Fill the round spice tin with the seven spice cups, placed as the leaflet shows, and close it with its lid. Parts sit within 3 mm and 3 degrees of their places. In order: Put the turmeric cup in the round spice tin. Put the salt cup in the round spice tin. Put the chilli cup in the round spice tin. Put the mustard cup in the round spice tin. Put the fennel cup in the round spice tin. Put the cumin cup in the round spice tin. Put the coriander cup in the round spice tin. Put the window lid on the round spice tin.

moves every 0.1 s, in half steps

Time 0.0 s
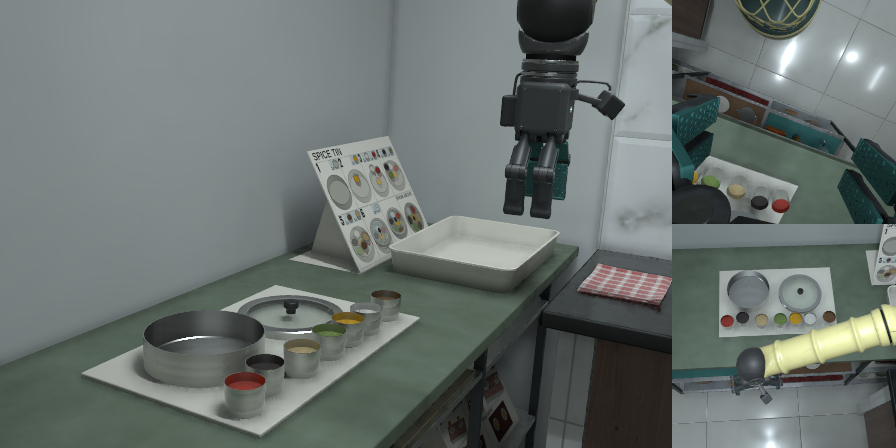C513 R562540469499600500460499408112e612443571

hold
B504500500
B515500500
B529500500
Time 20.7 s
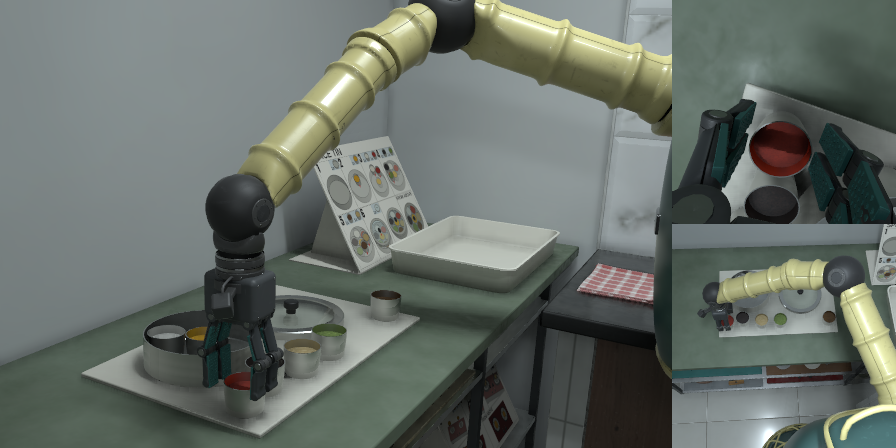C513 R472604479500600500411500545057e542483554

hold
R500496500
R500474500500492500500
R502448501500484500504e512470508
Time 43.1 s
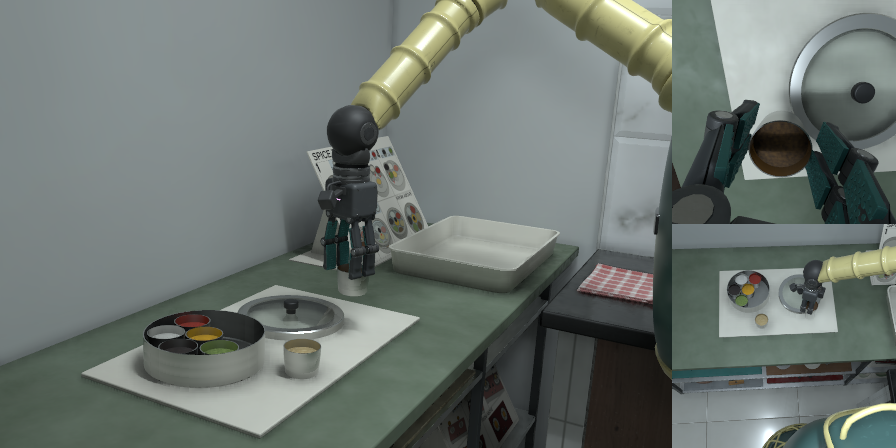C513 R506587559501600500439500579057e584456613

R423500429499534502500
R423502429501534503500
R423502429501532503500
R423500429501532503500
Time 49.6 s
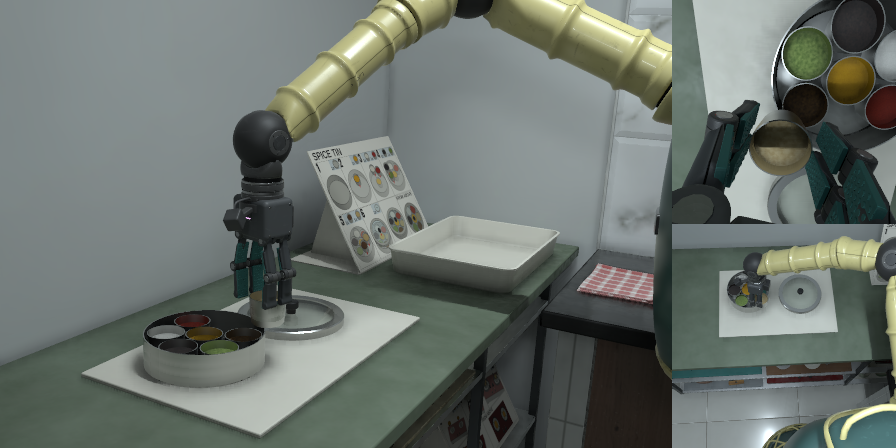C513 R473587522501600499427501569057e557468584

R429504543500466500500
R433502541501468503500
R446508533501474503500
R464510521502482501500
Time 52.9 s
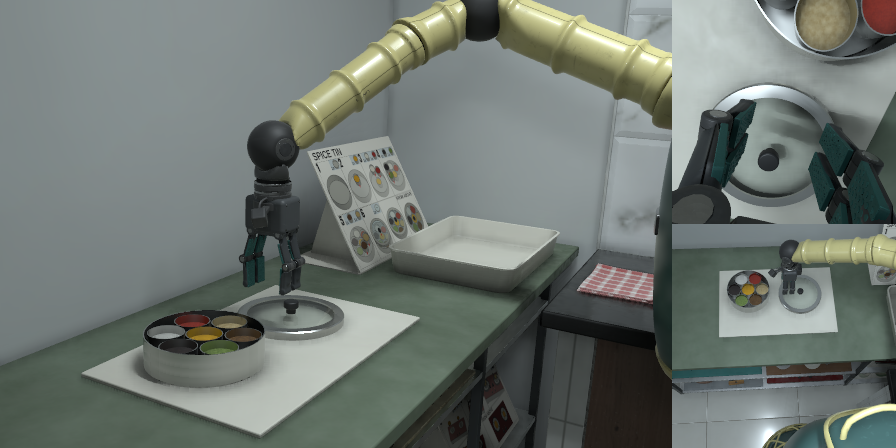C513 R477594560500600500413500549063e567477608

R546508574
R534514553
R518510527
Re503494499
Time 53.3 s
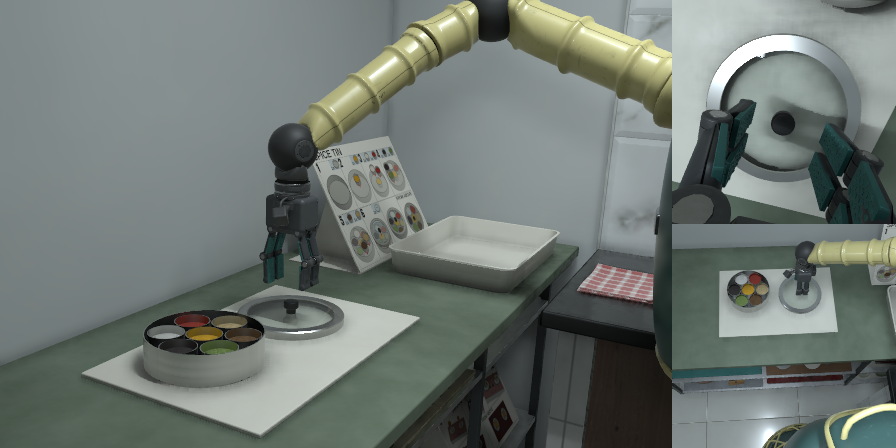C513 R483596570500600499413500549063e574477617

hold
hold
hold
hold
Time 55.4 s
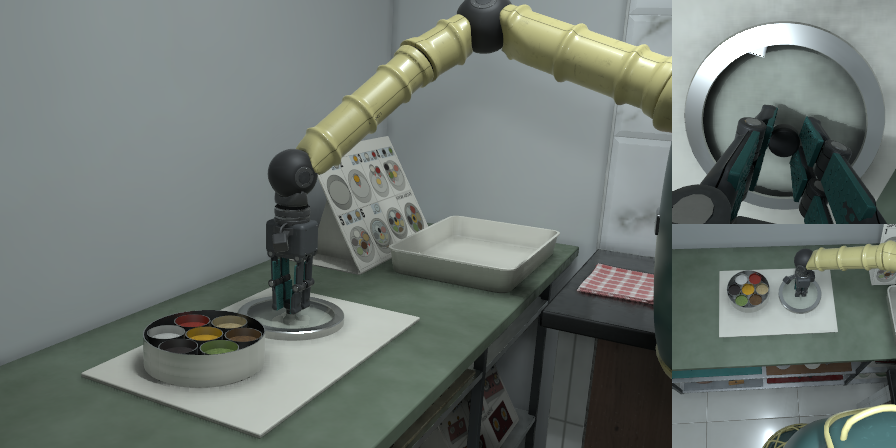C513 R483607570500600500413500549025e571483616

hold
hold
R498486499
R498458499
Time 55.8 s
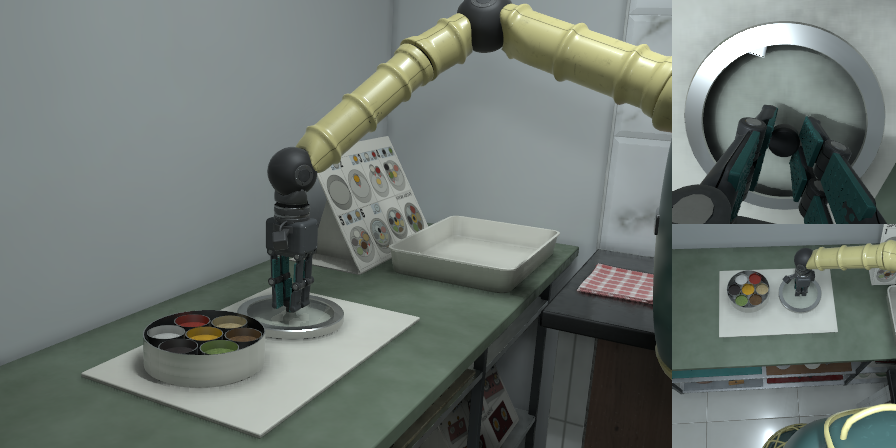C513 R483605570500600500413500549025e571482616

R494432488
R483420471
R468432448
R454464426e459486443
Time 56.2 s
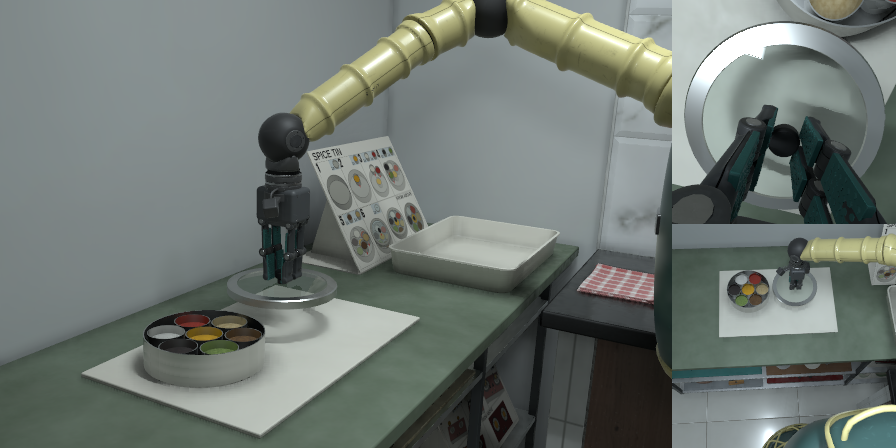C513 R478591562500600500413501549025e571475613

R444488412
R442498408
R445500408
R445500408
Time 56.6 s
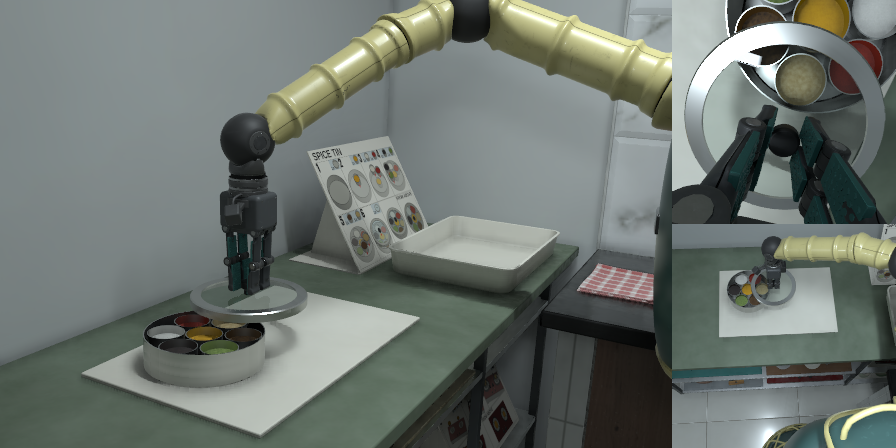C513 R466590542501600500413501549025e559478598

R445500411501500503500
R443502410e455520420
R452504423
R465508442
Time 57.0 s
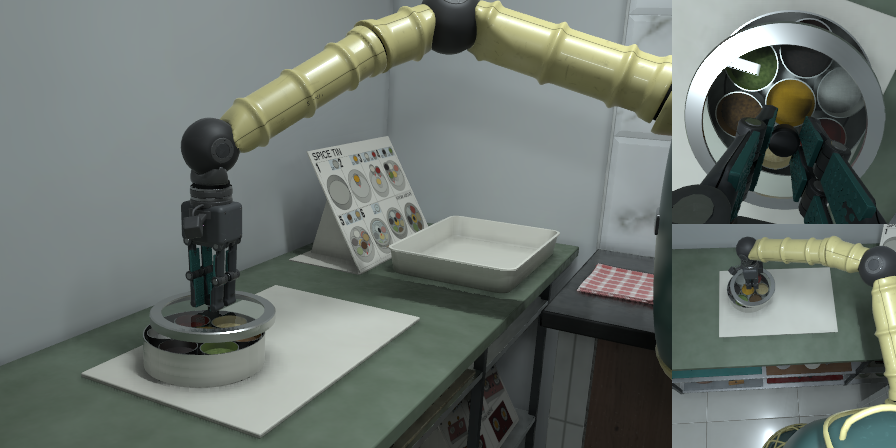C513 R454591523501600500413501549025e549483581

R478508465
hold
hold
hold
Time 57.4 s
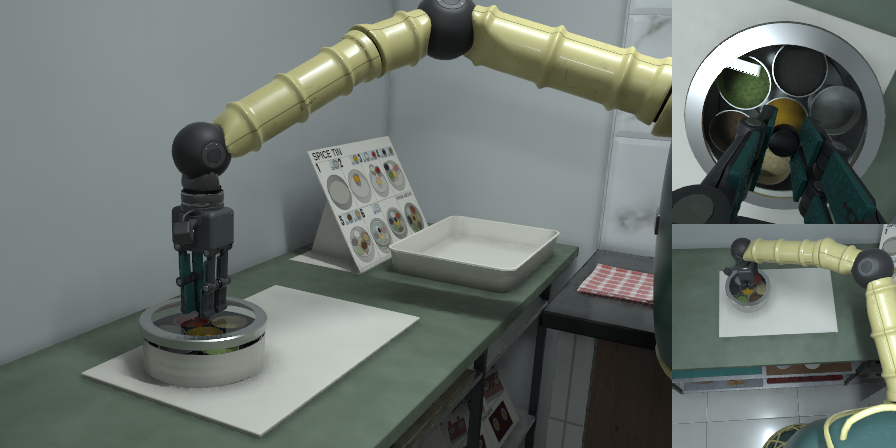C513 R453592521500600500413500549025e547486577

hold
R501506498
R503512499
R503516499
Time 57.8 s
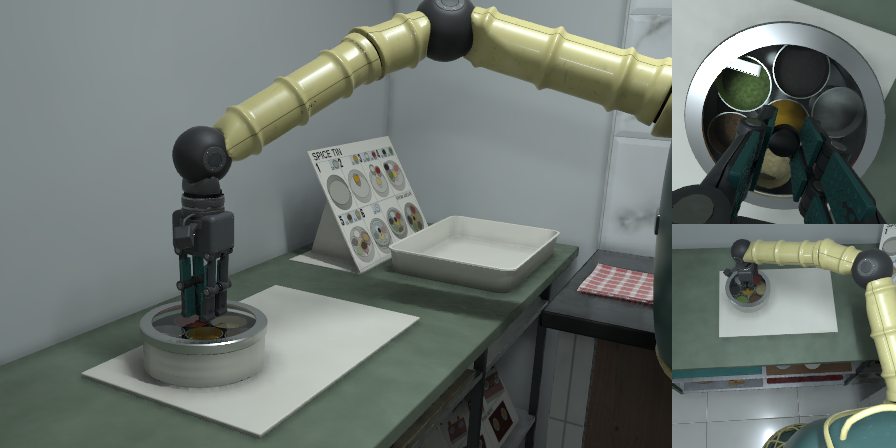C513 R453594521500600500413500549025e547486577

R502518501
R500518500
R500514500
hold
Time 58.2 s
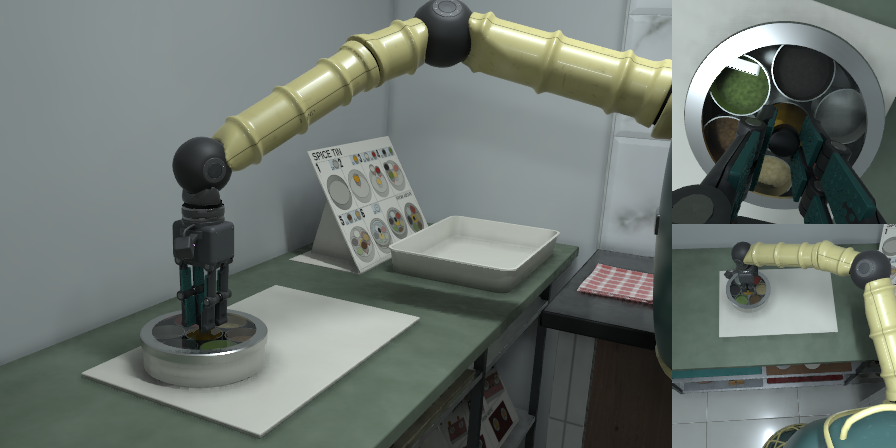C513 R453597521500600500413500549025e546489577

hold
R500500500
hold
R500502500500500500525
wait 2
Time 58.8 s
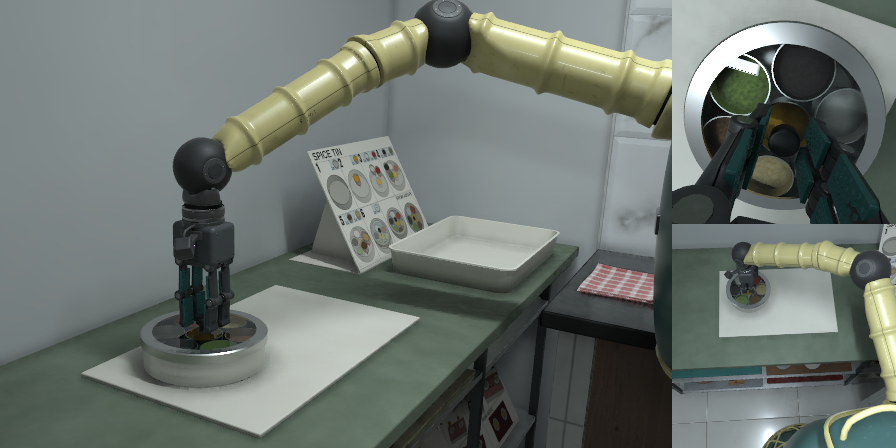C513 R453598521500600500413500549046e546489577

hold
R501486498
R501462498
R507438500
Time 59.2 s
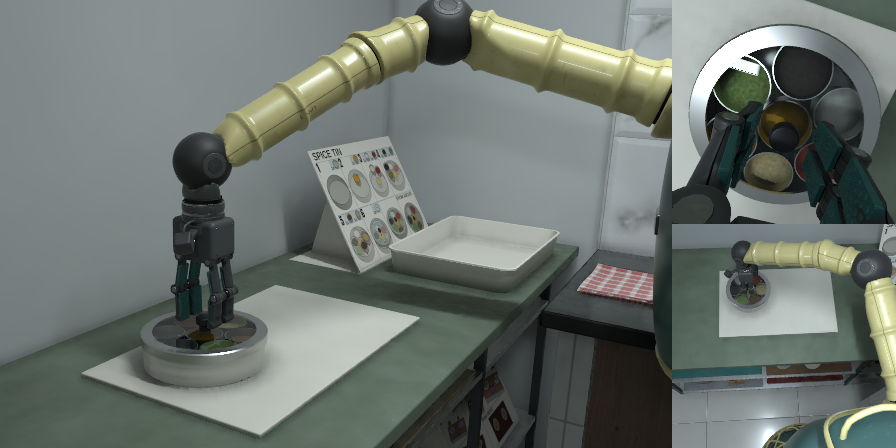C513 R453596521500600500413500549050e547487577

R520422502
R537420503e531434519
R554426503
R558440504
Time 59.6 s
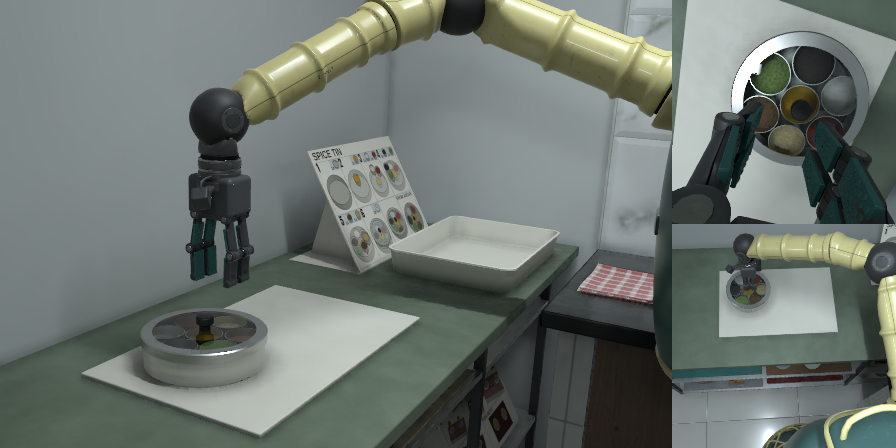C513 R460578521500600500413500549050e553473582

R549458503
R530476502
R513492499
hold
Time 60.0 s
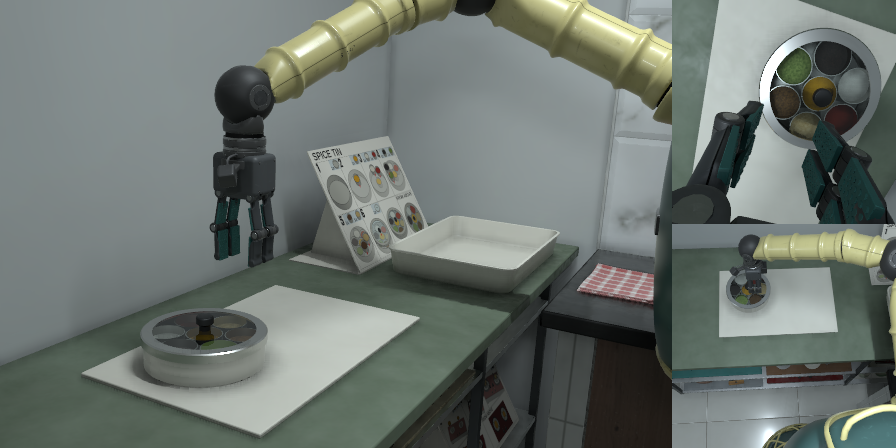C513 R468571522500600500413500549050e558467586

R500500500
hold
hold
hold
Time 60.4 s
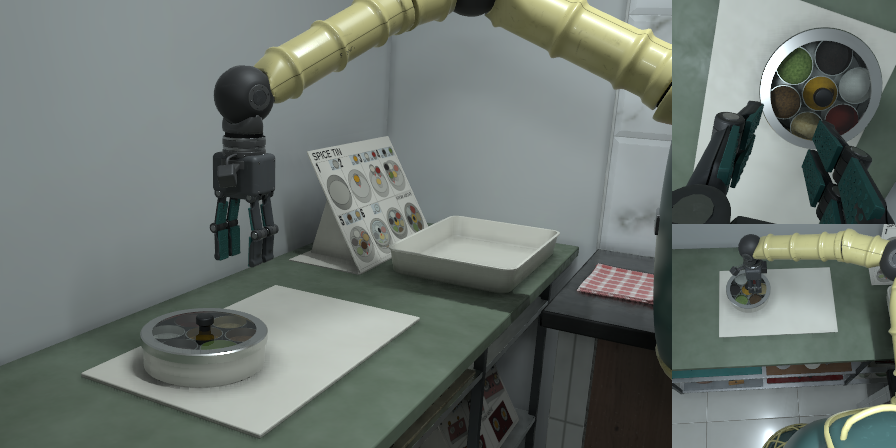C513 R468571522500600500413500549050e558467586

hold
hold
hold
hold
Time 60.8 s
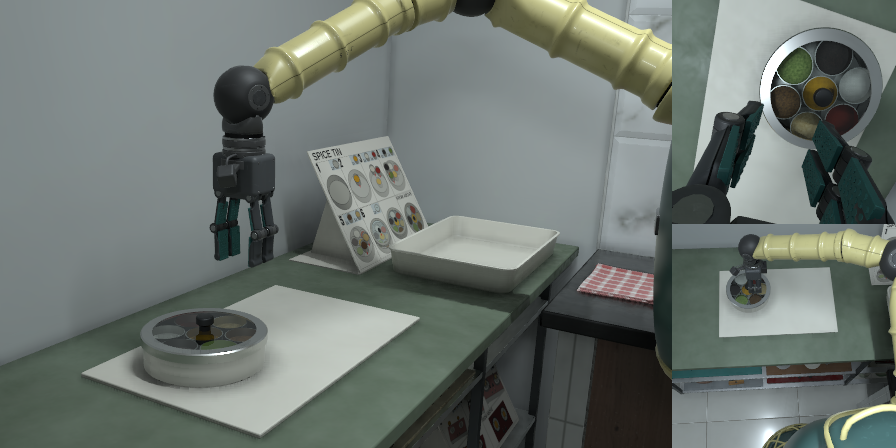C513 R468571522500600500413500549050e558467586

hold
hold
hold
hold
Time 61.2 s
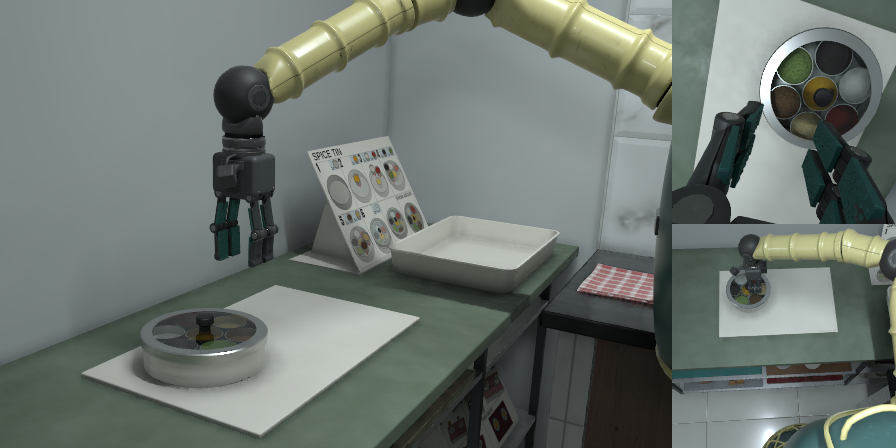C513 R468571522500600500413500549050e558467586

done
